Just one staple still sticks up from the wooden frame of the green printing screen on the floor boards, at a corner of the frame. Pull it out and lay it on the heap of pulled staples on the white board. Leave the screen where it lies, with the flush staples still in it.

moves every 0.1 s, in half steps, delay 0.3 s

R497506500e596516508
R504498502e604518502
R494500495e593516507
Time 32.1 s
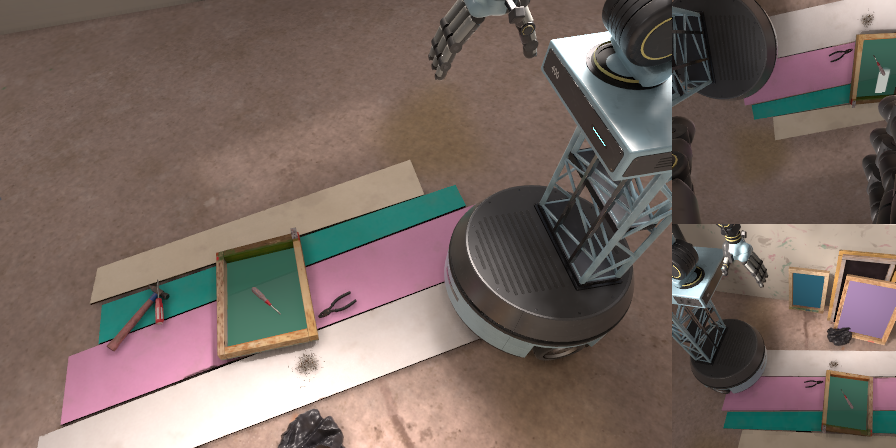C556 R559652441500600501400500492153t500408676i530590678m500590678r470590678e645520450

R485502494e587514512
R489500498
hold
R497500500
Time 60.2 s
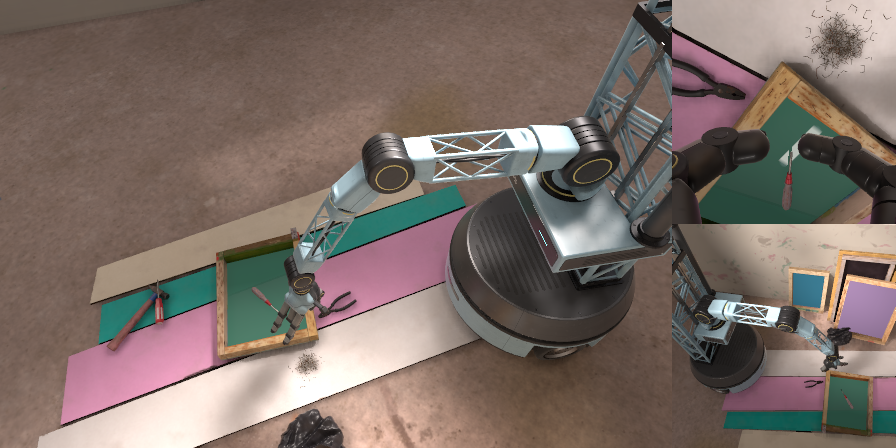C556 R441883411494600494431492429022t500476658i530622659m500522660r470622659e507727436

R496516498e507458502
hold
hold
hold
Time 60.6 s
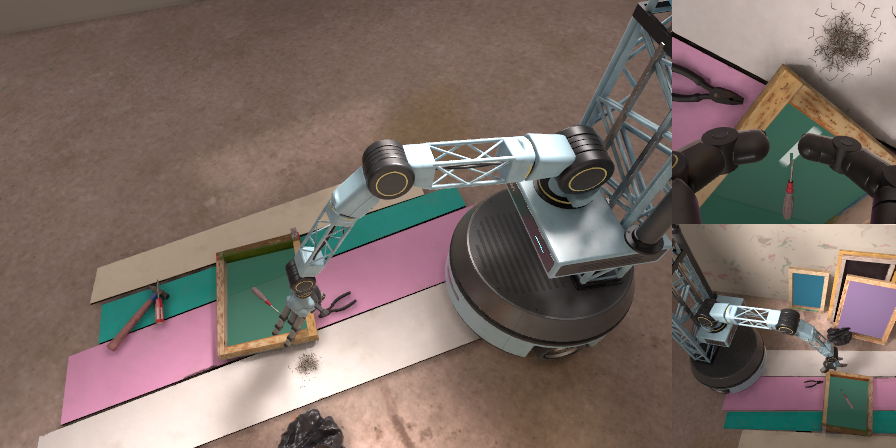C556 R442887411494600494431492429022t500476658i530622659m500522660r470622659e507731436

hold
hold
hold
R497506500
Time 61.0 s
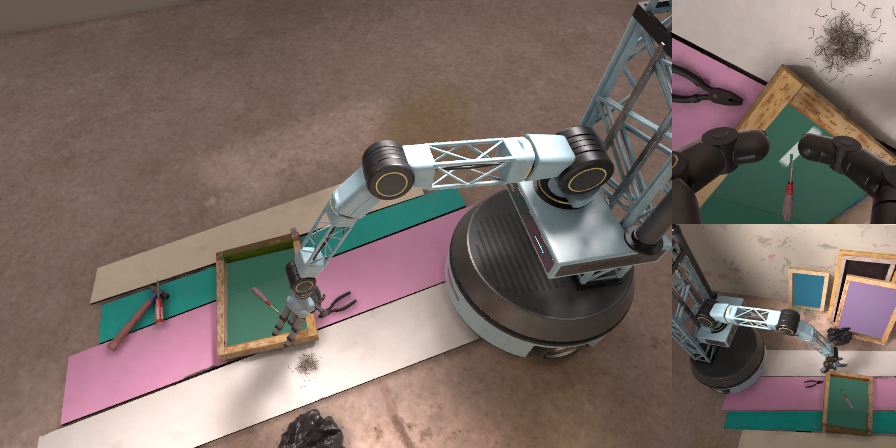C556 R442888411494600494431492429022t500476658i530622659m500522660r470622659e507731436

hold
hold
hold
hold
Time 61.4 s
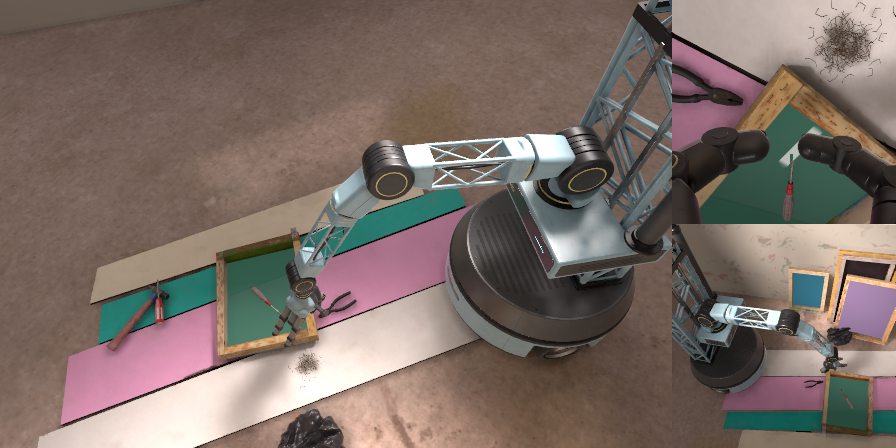C556 R442888411494600494431492429022t500476658i530622659m500522660r470622659e507731436

hold
hold
hold
hold
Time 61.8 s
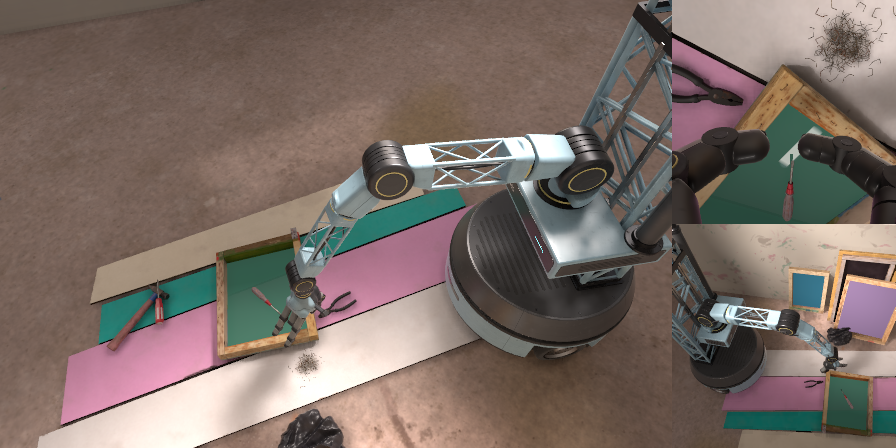C556 R442888411494600494431492429022t500476658i530622659m500522660r470622659e507731436

hold
hold
hold
hold
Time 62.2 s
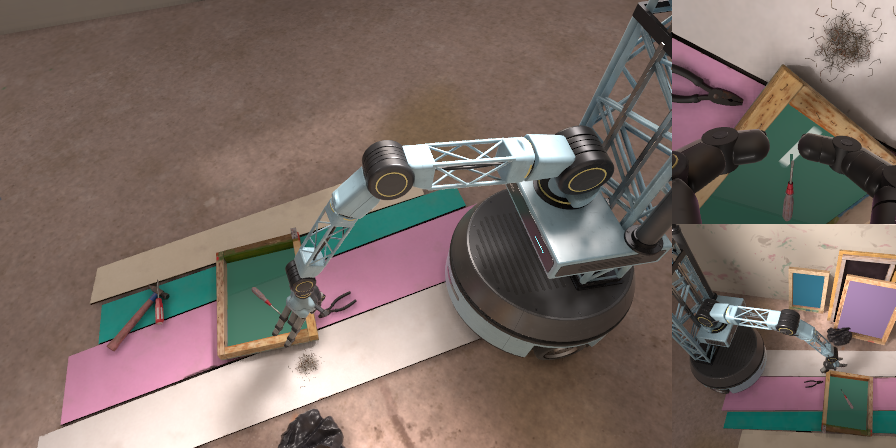C556 R442888411494600494431492429022t500476658i530622659m500522660r470622659e507731436

hold
hold
hold
hold
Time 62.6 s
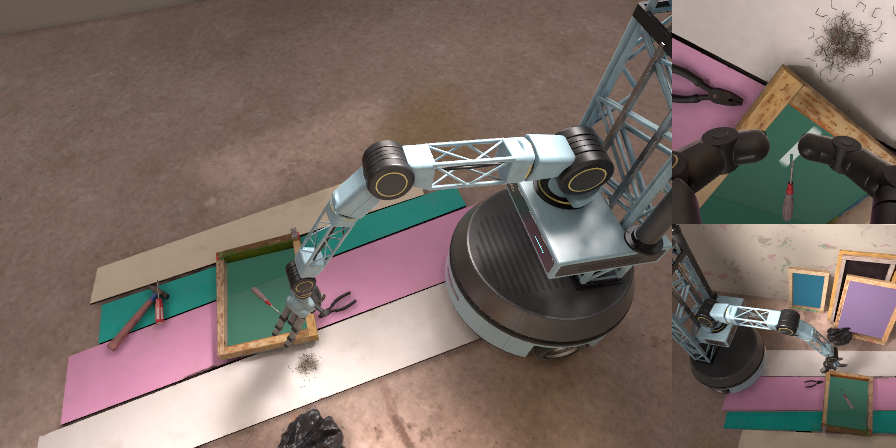C556 R442888411494600494431492429022t500476658i530622659m500522660r470622659e507731436

hold
hold
hold
hold
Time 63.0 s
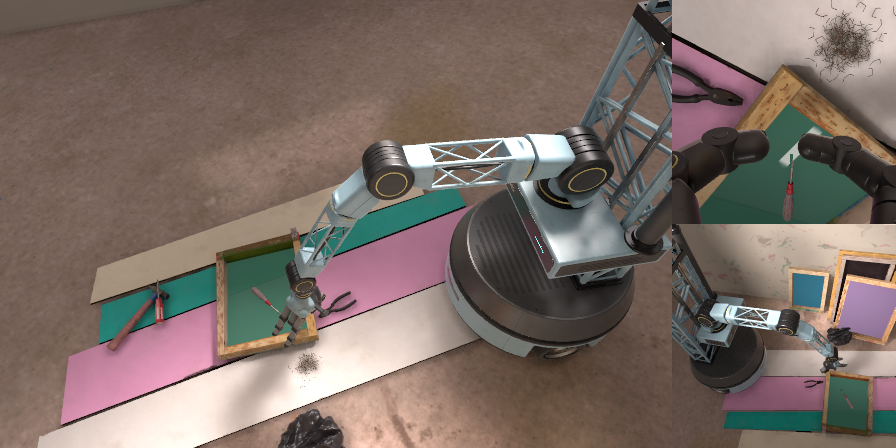C556 R442888411494600494431492429022t500476658i530622659m500522660r470622659e507731436

hold
hold
hold
hold
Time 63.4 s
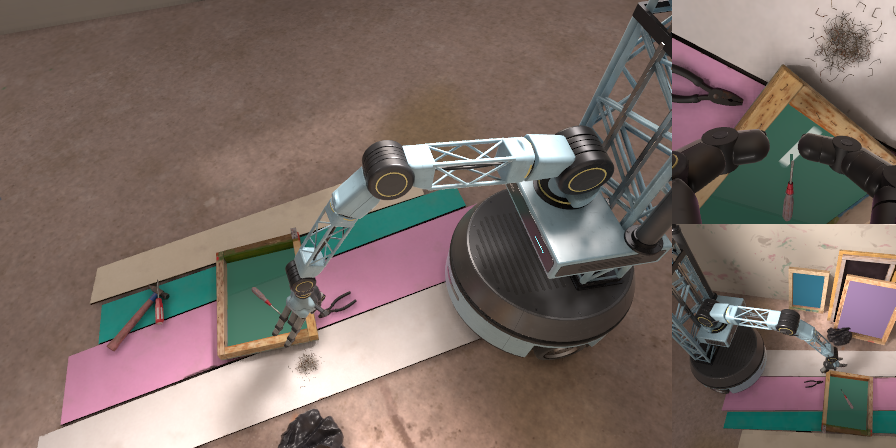C556 R442888411494600494431492429022t500476658i530622659m500522660r470622659e507731436

hold
hold
hold
hold
hold
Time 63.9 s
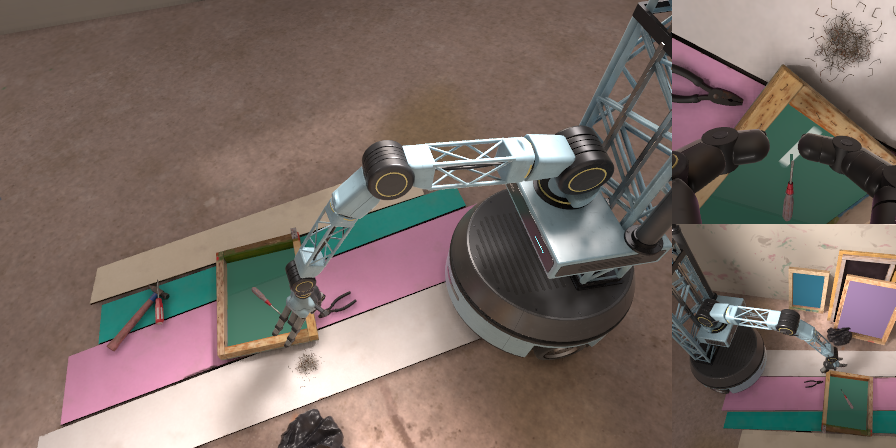C556 R442888411494600494431492429022t500476658i530622659m500522660r470622659e507731436

hold
hold
hold
hold
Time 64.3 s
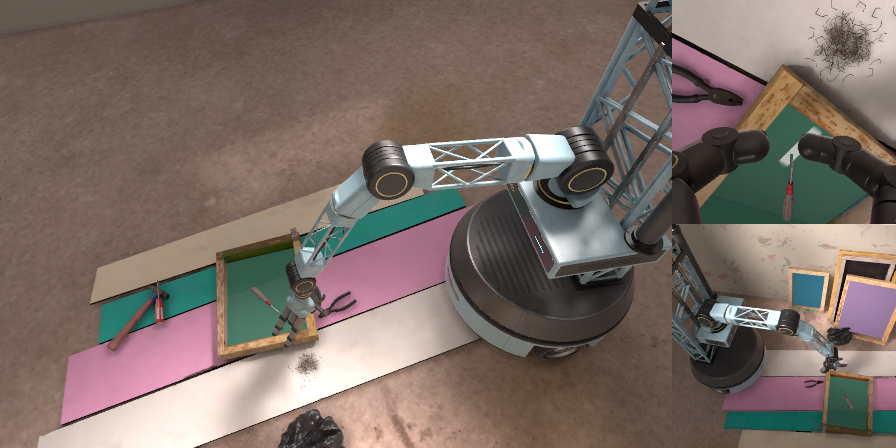C556 R442888411494600494431492429022t500476658i530622659m500522660r470622659e507731436

hold
hold
hold
hold
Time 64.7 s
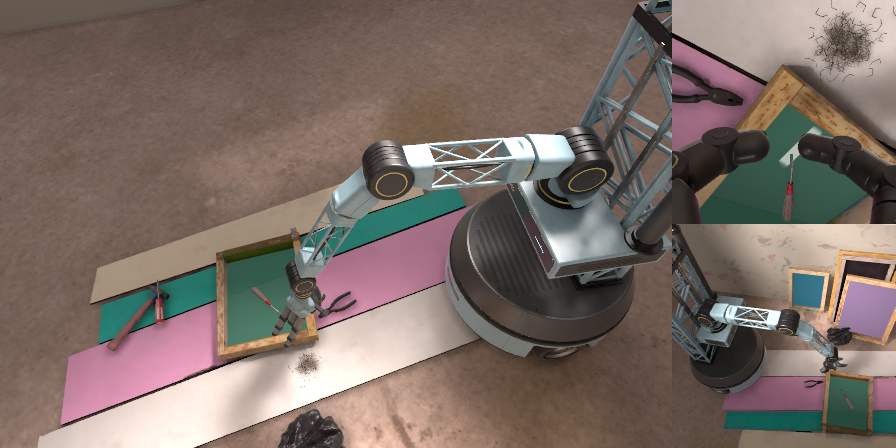C556 R442888411494600494431492429022t500476658i530622659m500522660r470622659e507731436

hold
hold
hold
hold
